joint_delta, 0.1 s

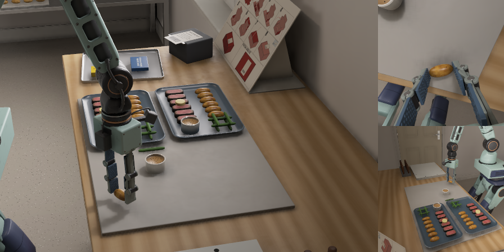R joints 12 24 14 137 -17 20 -25, 356 4 55, 0 0 -100, 65 -76 0, 47. Torso joints 383. Base. Camera 410 -1186 894, 7 87 -50, 100 -8 0

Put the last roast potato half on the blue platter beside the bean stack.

R472473542486508545489499 B500500500
